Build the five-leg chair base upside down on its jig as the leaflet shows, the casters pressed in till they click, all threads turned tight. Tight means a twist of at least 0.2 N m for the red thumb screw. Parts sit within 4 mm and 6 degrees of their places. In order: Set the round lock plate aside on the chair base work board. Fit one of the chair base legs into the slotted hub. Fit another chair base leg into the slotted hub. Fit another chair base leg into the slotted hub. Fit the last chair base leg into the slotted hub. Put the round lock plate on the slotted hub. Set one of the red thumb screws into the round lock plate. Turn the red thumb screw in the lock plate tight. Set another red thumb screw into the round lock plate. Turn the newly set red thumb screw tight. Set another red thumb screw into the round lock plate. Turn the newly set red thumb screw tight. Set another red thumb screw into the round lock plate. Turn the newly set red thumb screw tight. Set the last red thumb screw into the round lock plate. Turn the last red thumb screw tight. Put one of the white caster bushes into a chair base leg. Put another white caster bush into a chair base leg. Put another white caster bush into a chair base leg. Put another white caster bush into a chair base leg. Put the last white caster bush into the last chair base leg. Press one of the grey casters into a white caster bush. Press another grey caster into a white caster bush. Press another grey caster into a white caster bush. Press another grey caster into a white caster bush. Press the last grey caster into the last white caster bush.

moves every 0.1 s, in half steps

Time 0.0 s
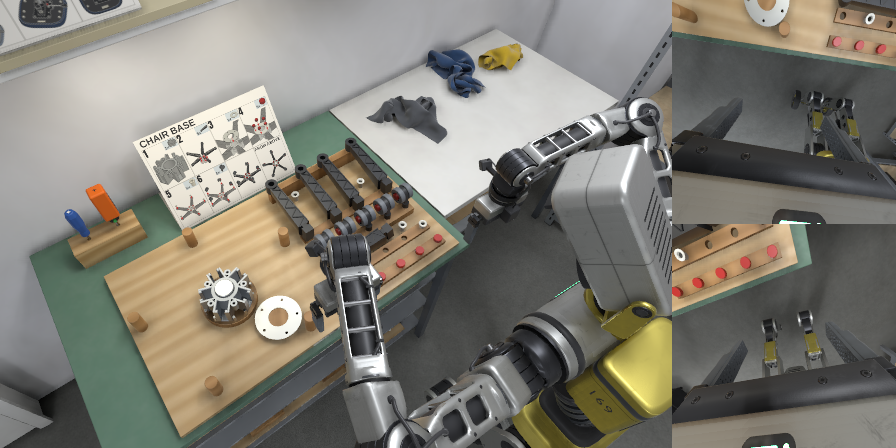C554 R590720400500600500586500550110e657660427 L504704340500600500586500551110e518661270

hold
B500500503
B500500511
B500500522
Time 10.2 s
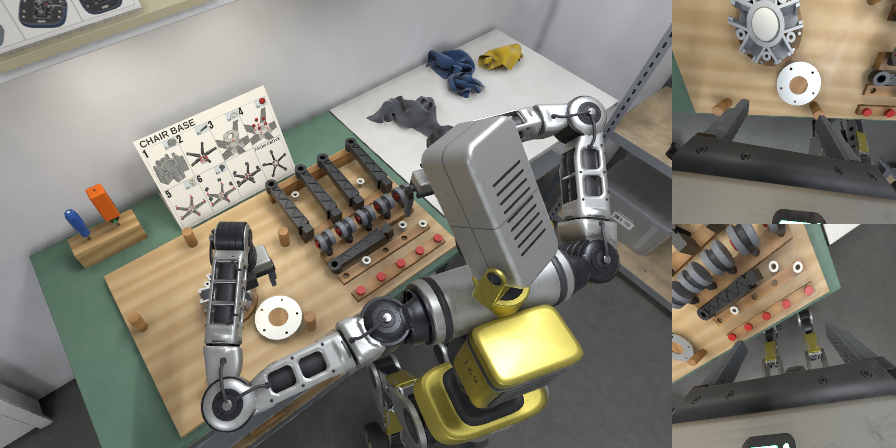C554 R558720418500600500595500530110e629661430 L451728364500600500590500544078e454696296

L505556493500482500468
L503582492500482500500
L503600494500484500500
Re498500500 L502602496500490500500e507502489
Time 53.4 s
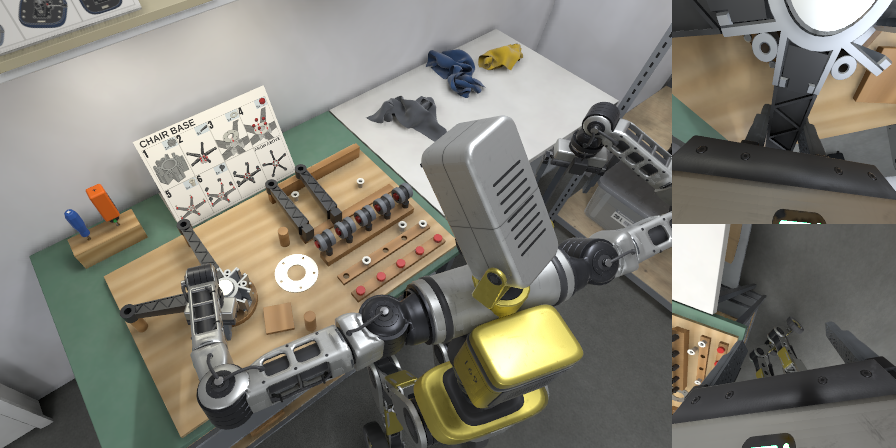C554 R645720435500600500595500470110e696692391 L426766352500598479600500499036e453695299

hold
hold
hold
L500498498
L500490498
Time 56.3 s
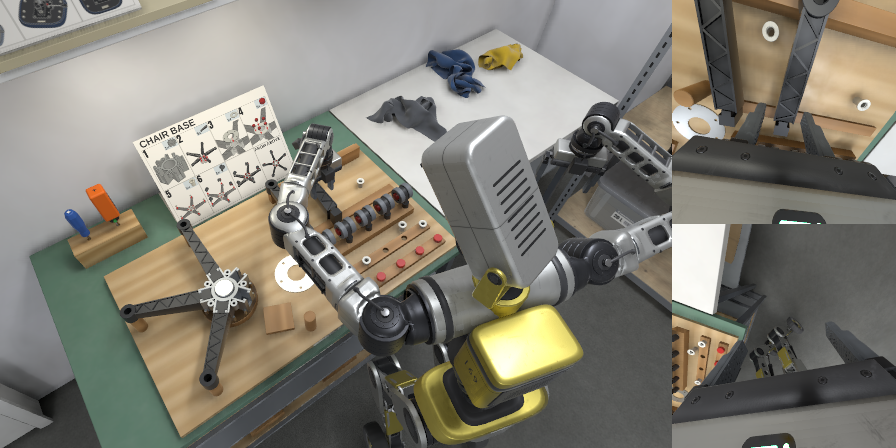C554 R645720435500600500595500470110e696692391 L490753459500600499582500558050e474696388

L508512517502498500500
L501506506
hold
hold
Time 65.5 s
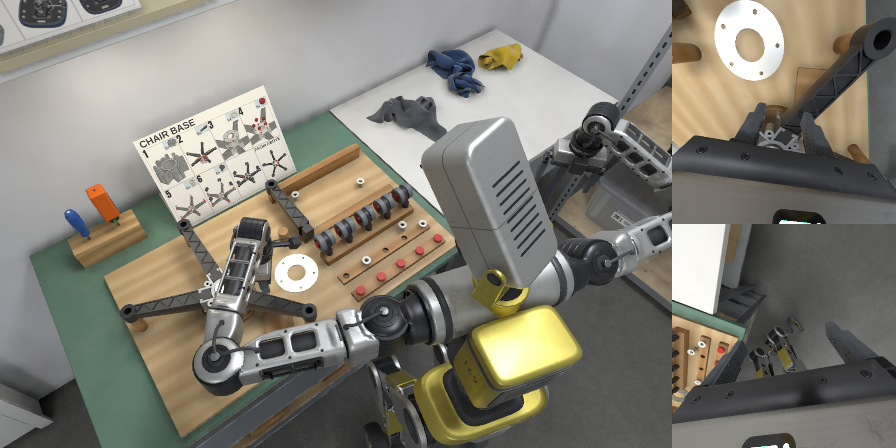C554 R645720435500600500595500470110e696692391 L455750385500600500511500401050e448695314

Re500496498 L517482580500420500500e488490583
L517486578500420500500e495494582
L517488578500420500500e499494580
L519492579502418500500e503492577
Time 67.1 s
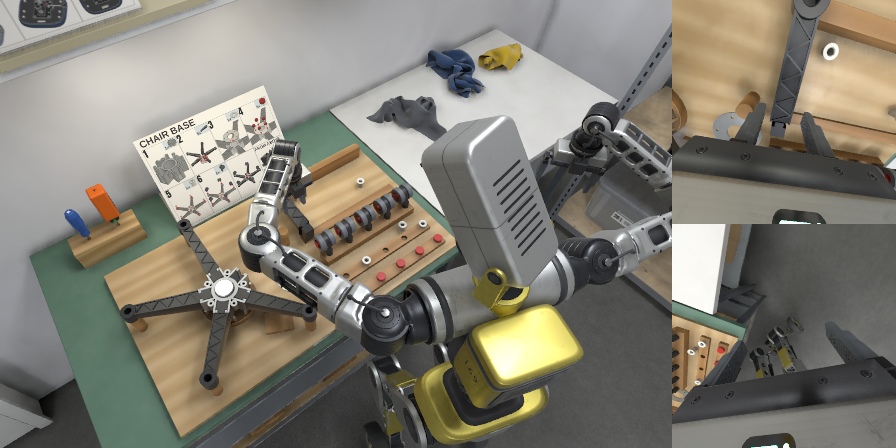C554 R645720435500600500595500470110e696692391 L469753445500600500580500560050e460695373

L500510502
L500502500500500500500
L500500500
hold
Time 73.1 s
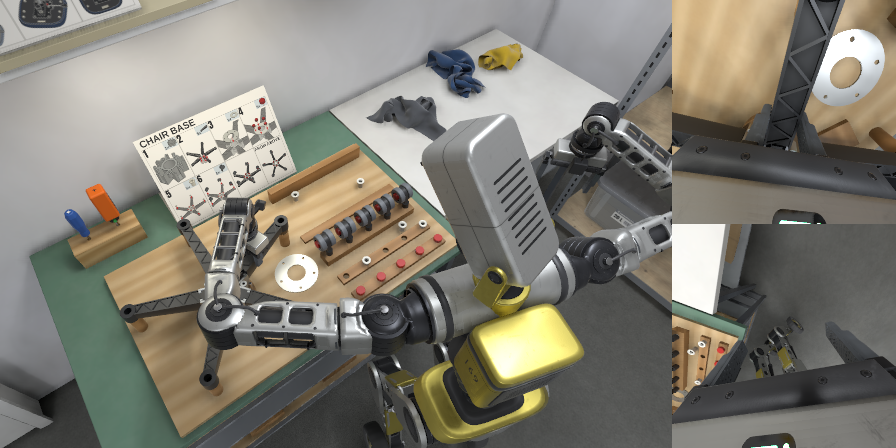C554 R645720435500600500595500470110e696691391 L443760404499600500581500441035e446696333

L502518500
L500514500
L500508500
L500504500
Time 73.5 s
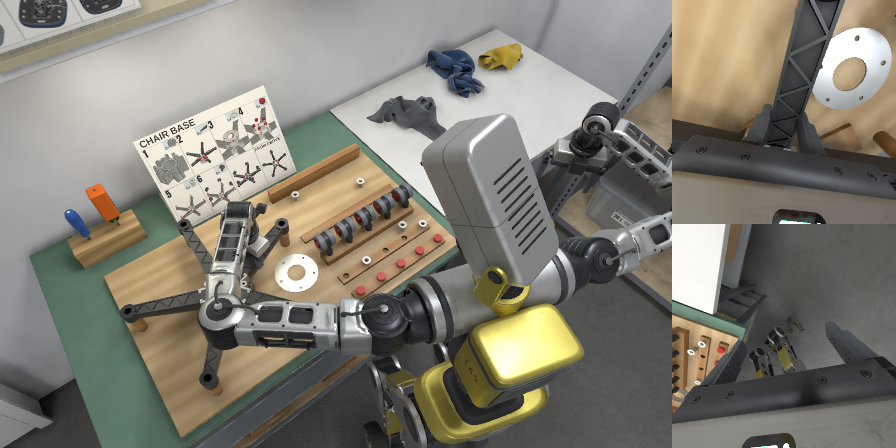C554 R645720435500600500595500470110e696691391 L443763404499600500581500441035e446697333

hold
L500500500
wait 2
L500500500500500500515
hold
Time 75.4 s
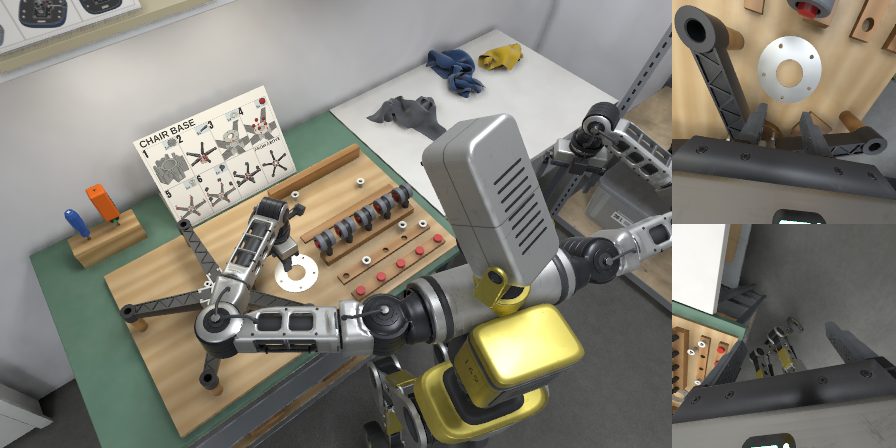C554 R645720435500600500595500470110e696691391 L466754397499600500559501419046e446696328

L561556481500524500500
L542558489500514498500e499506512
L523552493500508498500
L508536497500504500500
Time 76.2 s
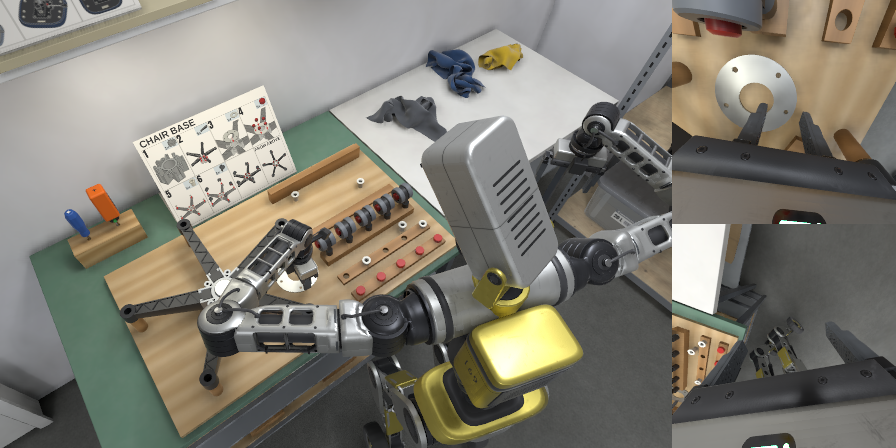C554 R645720435500600500595500470110e696692391 L476770394500600500547500412046e446698330

hold
hold
L498504500
L498512500
L500522500
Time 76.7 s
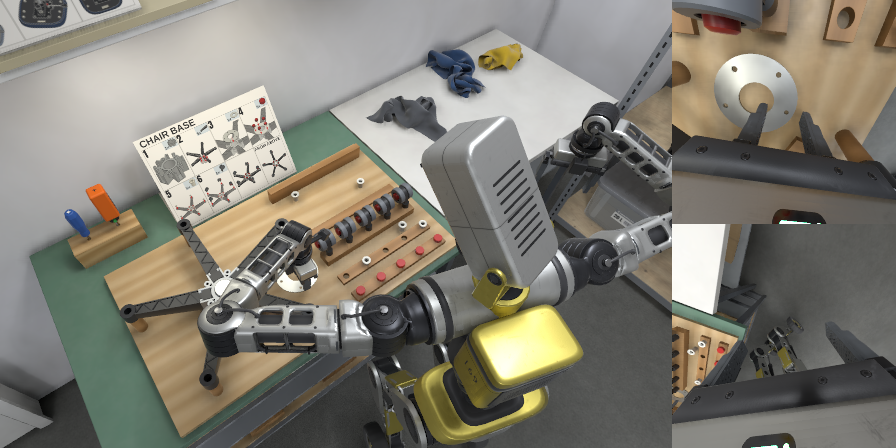C554 R645720435500600500595500470110e696692391 L476771394500600500547501412046e446699330

L500530500
L500526500
L500520500
L500512500
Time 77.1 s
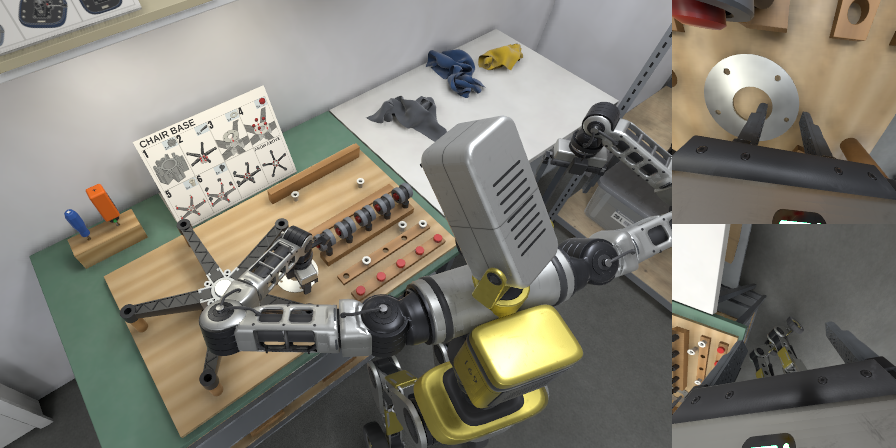C554 R645720435500600500595500470110e696692391 L476776394500600500548500412046e446700332

hold
hold
L500500500500502500460
L500500500500500500460
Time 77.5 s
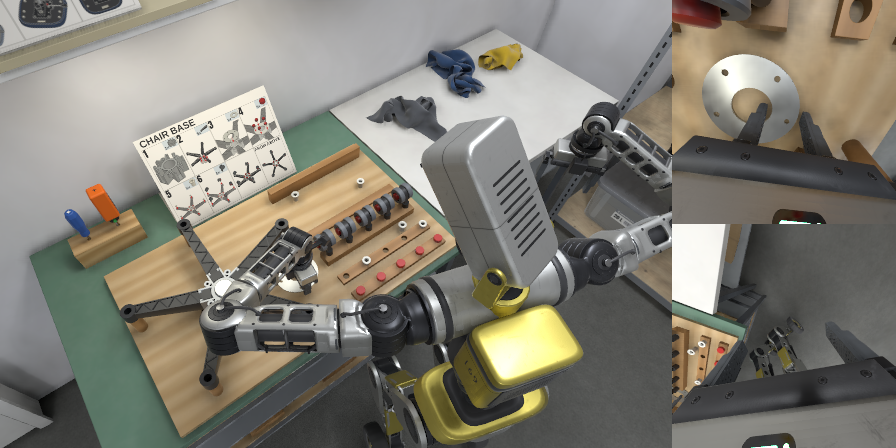C554 R645720435500600500595500470110e696692391 L476777394500600500547500412036e446700332

L500500500500500500460
L500500500500500500490
L500500500500500500490
L500500500500500500490
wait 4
L500494500
L500484500
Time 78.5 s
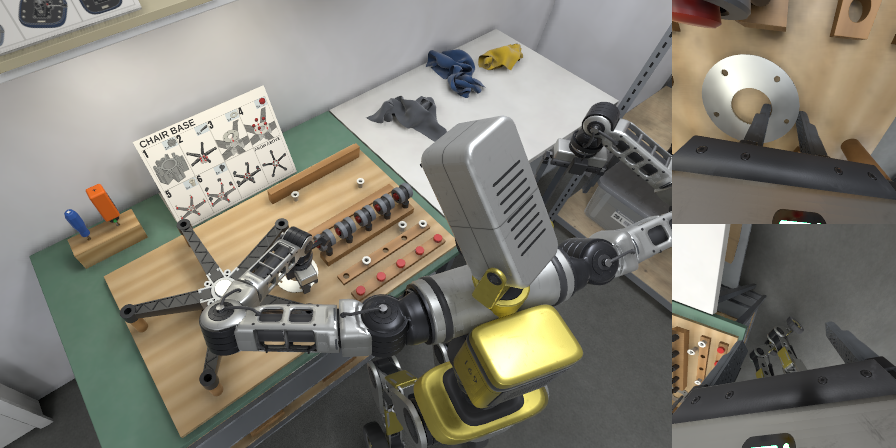C554 R645720435500600500595500470110e696692391 L476777394500600500547500412037e446700332

L500468502
L500452500
L498434500
L492420497500498500500
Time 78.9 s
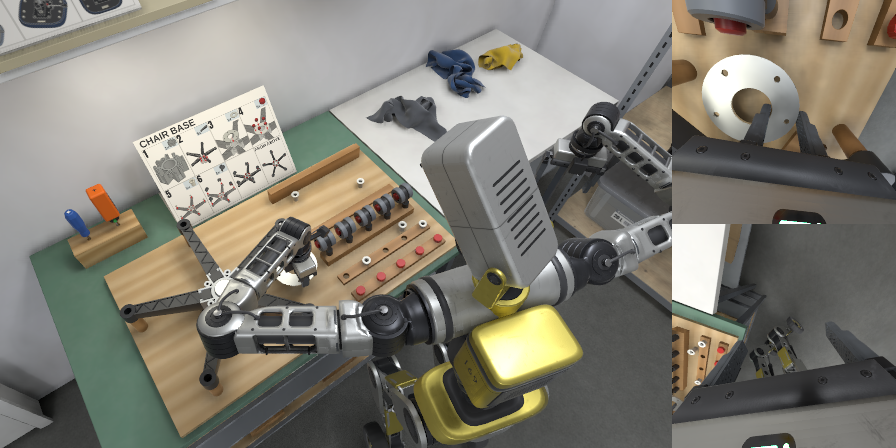C554 R645720435500600500595500470110e696692391 L475764394500600500547500412037e446698329

L481408492500496498500
L466402484498492498500
L441410473496486498500
L416428462496480498500
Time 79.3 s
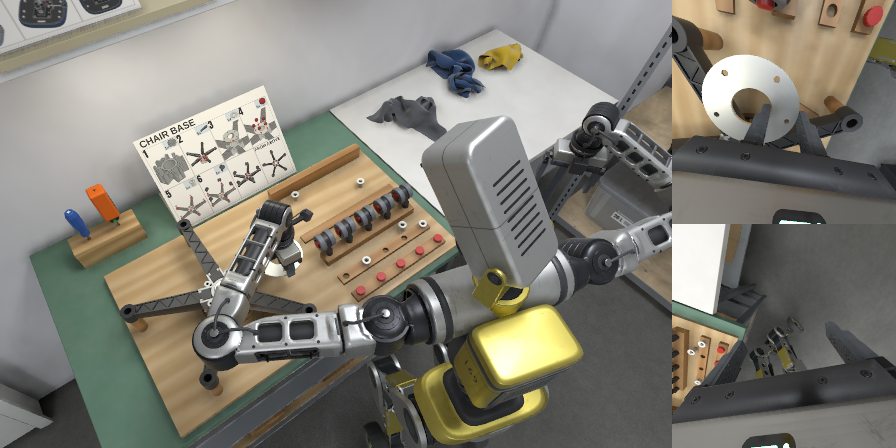C554 R645720435500600500595500470110e696692391 L468747390502600498553498415037e447694322

L397460454496476498500
L391488449496474500500
L401512454496476500500
L418526462496480500500
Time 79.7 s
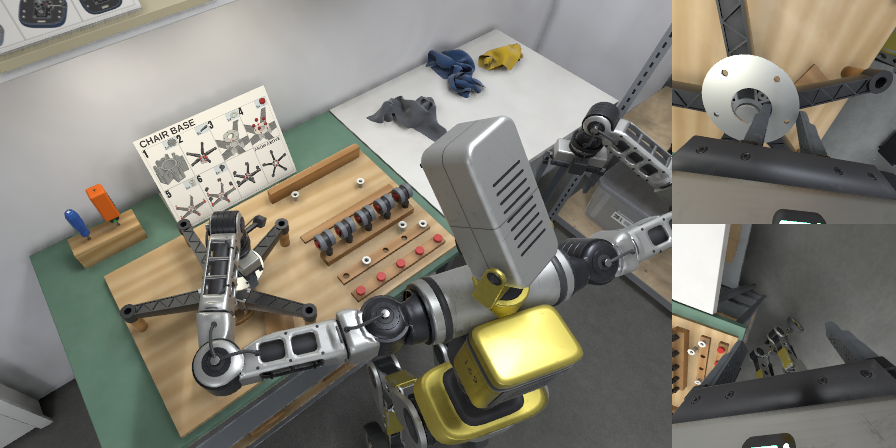C554 R645720435500600500595500470110e696692391 L443743379505600496569493428037e449694311

L437530471496486500500
L456530479498490502500
L475524489500494502500
L488518497
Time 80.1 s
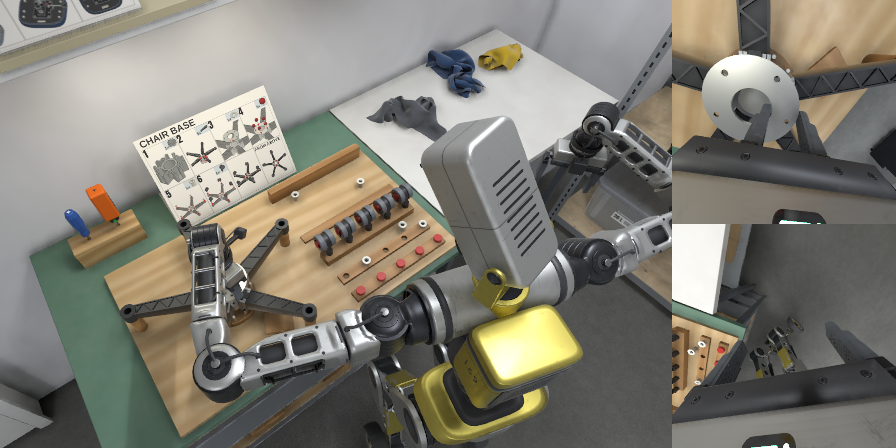C554 R645720435500600500595500470110e696692391 L435750375506600494573492433037e449695308

L494508499500498500500
hold
hold
L502498500502500502500
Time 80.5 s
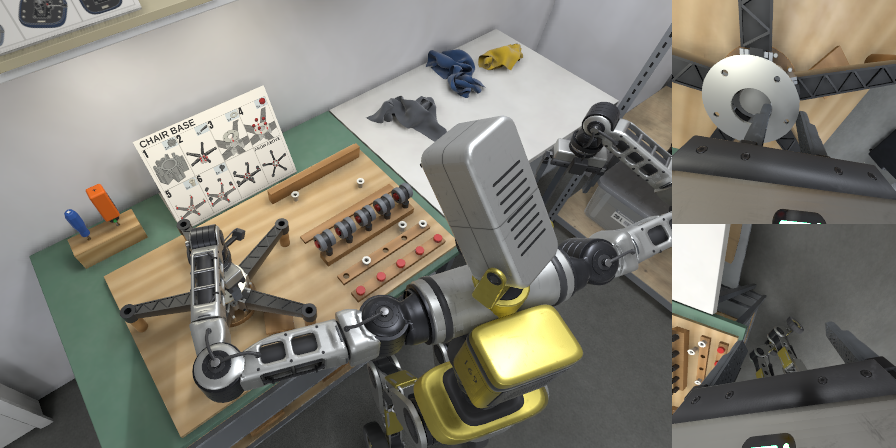C554 R645720435500600500595500470110e696692391 L434750375506600494574491433037e449695308

hold
hold
L500500500
L500504500500502500500
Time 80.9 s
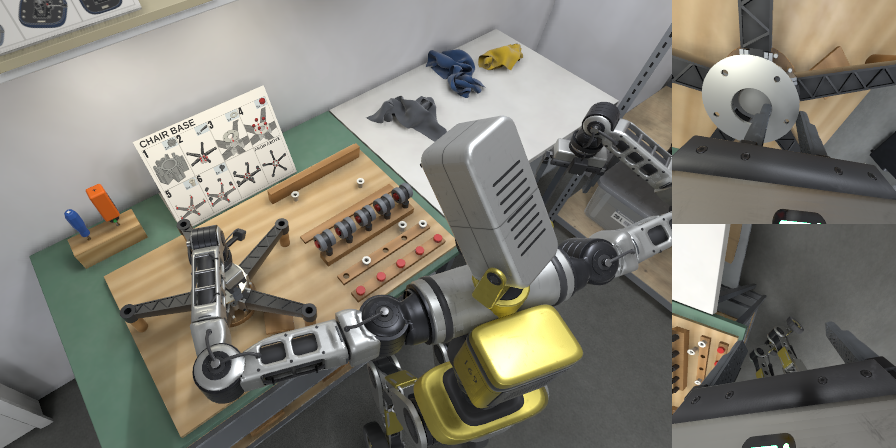C554 R645720435500600500595500470110e696692391 L434751375505600494574492433037e449695308

L500512498
L500516498
L500518500
L500514500
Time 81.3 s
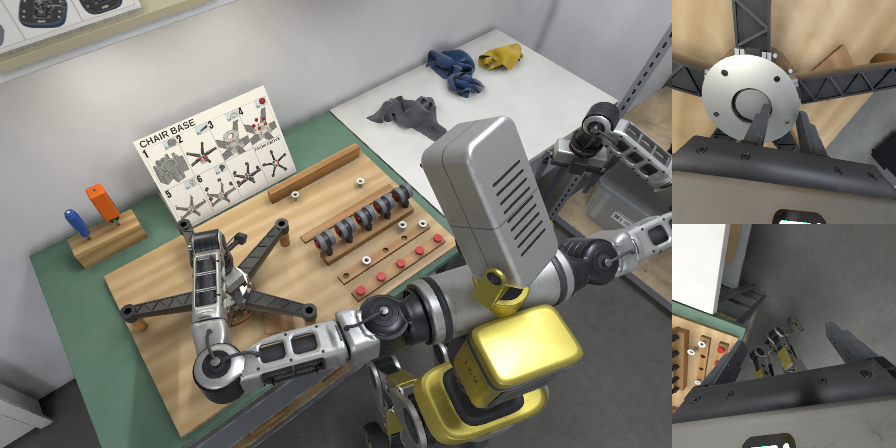C554 R645720435500600500595500470110e696692391 L434755375506600494573492432037e449695308

L500508500
L500506500500500500510
L500502500500500500507
hold
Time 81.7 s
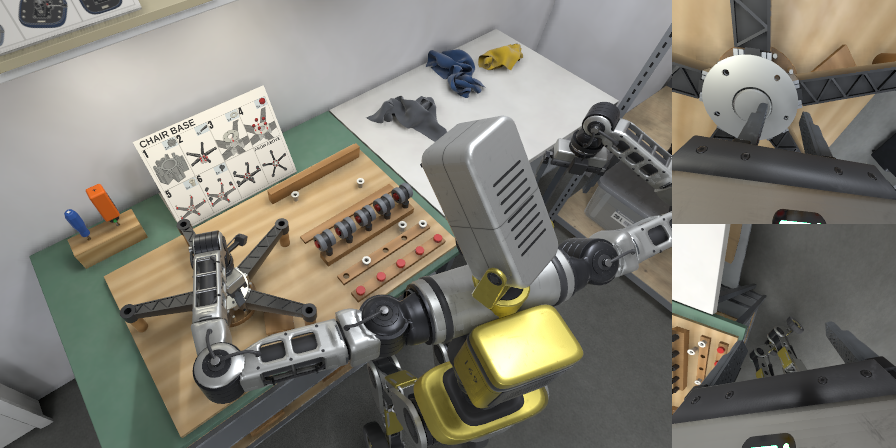C554 R645720435500600500595500470110e696692391 L434756375506600494573492432044e449695308

hold
hold
hold
L500492500
L502482502
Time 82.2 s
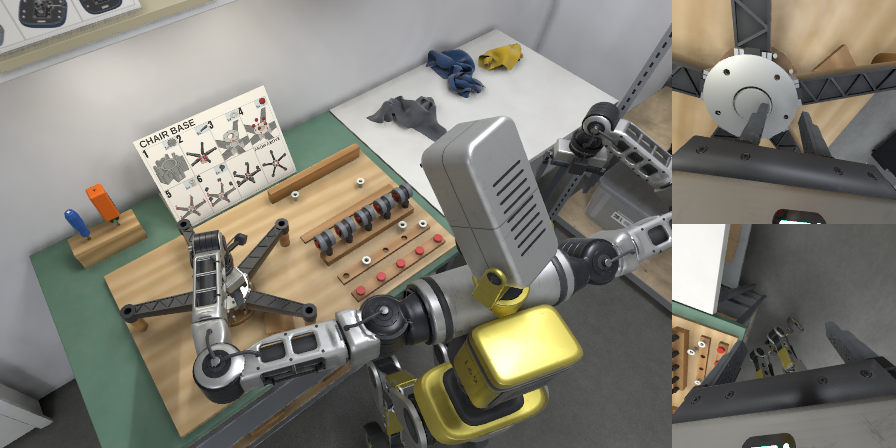C554 R645720435500600500595500470110e696692391 L434755375506600494573492432044e449695308

L516472516500496500500
L532470534500492502500
L554474553500488502500
L575482563502484502500
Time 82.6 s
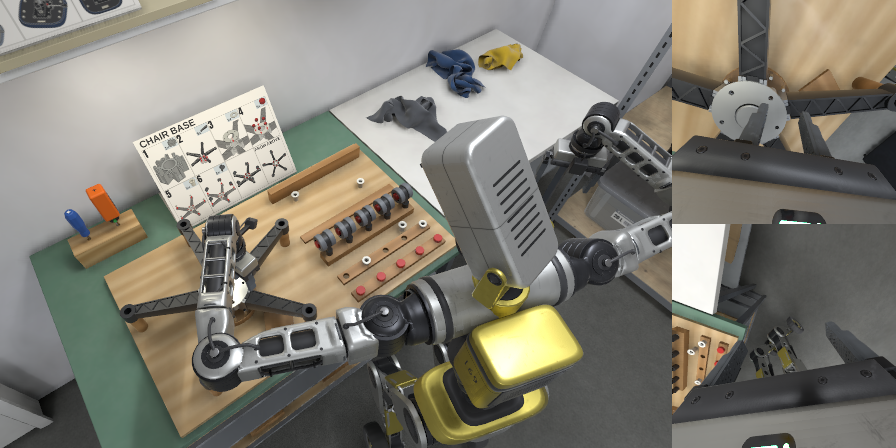C554 R645720435500600500595500470110e696692391 L444749383505600495578493438044e448695313

Re500500500 L595490567502480502500e489494557
L607494565502478502495e490492567
L614498557502476502500e496492570
L622506546502476502500
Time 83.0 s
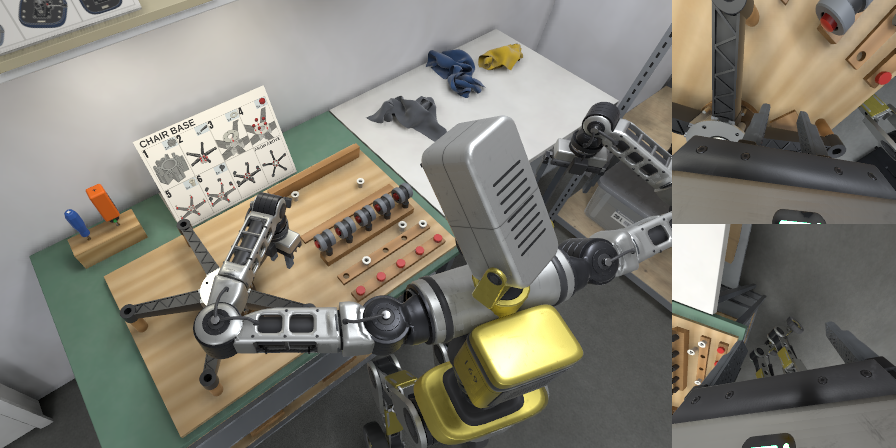C554 R645720435500600500595500470110e696692391 L468748397503600497588496452039e446694327

L625506536502478502500
L626510525502478502500
L627514515502478502500e511498580
L628518505502478500500e518500587
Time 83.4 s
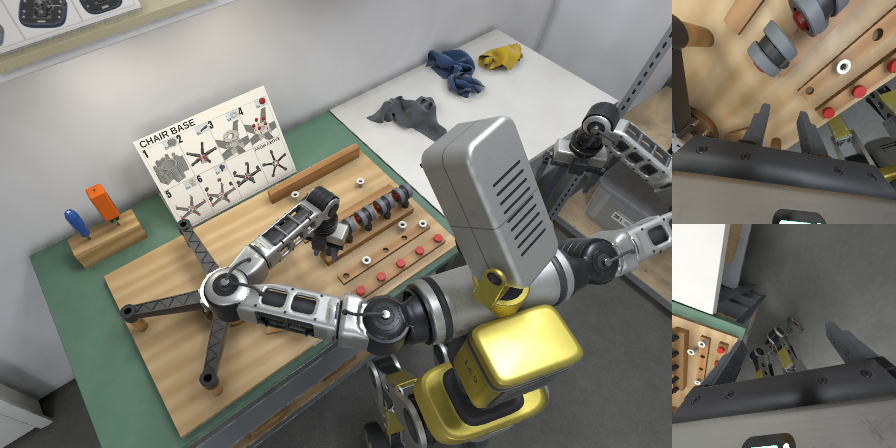C554 R645720435500600500595500470110e696692391 L496750401501600498594499467039e448693345

L627522497502480500500e528504592
L624528490502482500500e533510594
L608532486502484500500e541512585
L590532484502486500500e540520573
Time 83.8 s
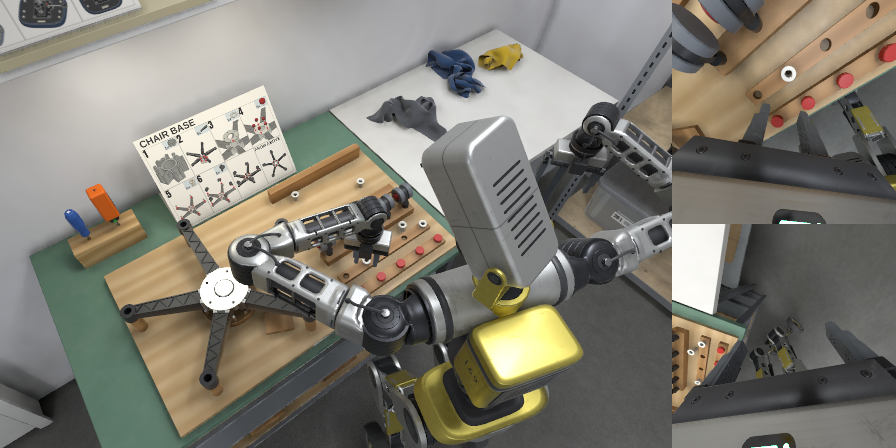C554 R645720435500600500595500470110e696692391 L521757399500600500598500479039e456695366

L566534485500490500500e532522554
L545534491500492498500
L525528495
L510520497
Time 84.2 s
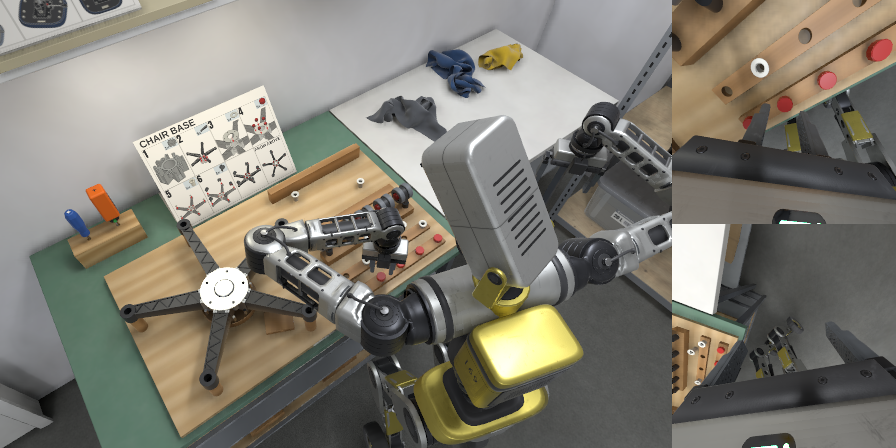C554 R645720435500600500595500470110e696692391 L530763397500600500599500484039e462700375

L502510500
hold
hold
L500506500
L500512500
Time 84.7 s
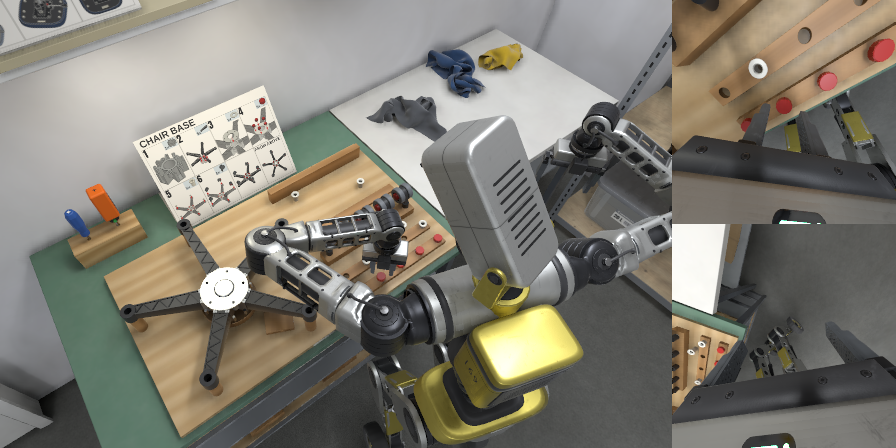C554 R645720435500600500595500470110e696692391 L530764397500600500599500484039e462701375

L500524500
L500532500
L500528500
L500520500
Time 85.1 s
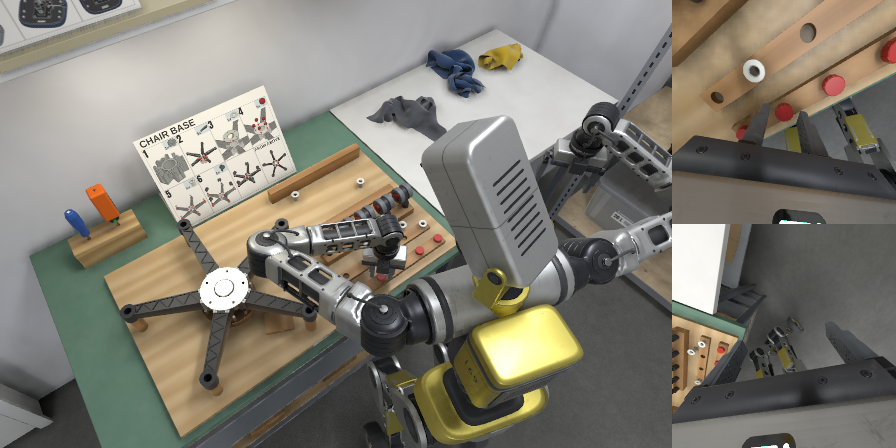C554 R645720435500600500595500470110e696692391 L530770397500600500599500484039e462704375

L500512500
hold
hold
L500500500500500500495
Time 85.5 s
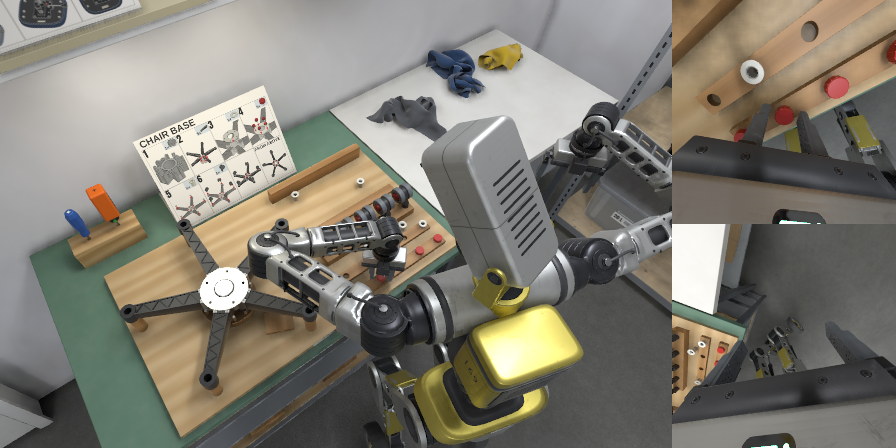C554 R645720435500600500595500470110e696692391 L530772397500600500599500484039e463705375

hold
L500500500500500500495
hold
L500500500500500500495
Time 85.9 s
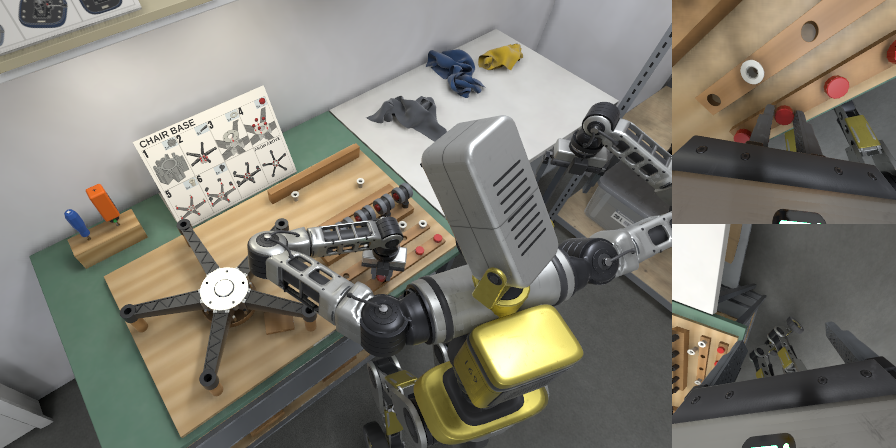C554 R645720435500600500595500470110e696692391 L530772397500600500599500484029e463705375

hold
L500500500500500500495
hold
L500500500500500500495
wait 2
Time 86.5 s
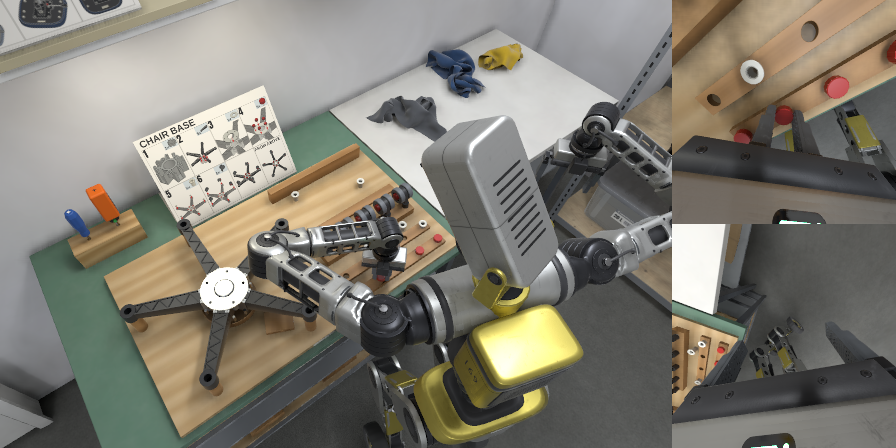C554 R645720435500600500595500470110e696692391 L530772397500600500599500484024e463705375

L500492500
L500482500
L498468500
L494456499500496502500
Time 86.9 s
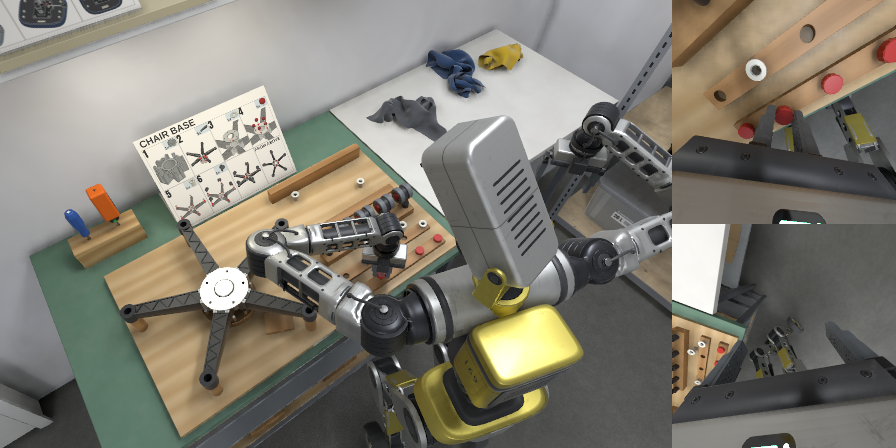C554 R645720435500600500595500470110e696692391 L530767397500600500599500484024e462703375

L477446503500484500500
L455444507500472500500
L432448510500456500500e462464443
L414454512500444500500
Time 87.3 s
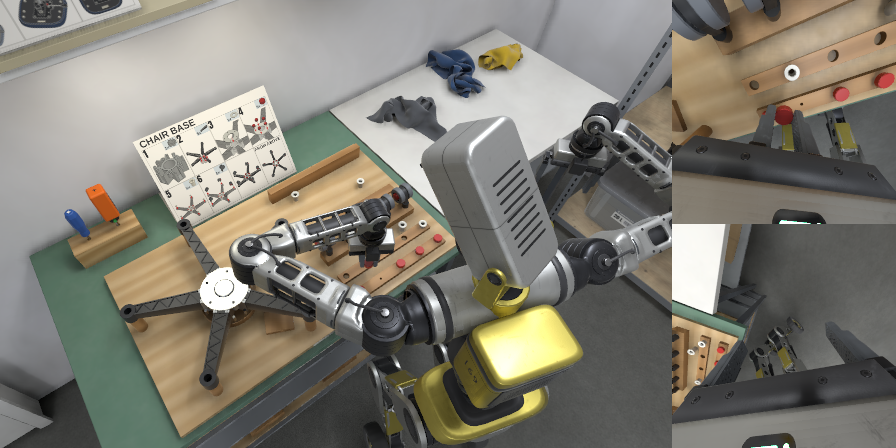C554 R645720435500600500595500470110e696692391 L518755399500600501599500511024e456696367

L402462511500434500500
L396470508500430500500
L395476504498426502500
L395480500498424502500
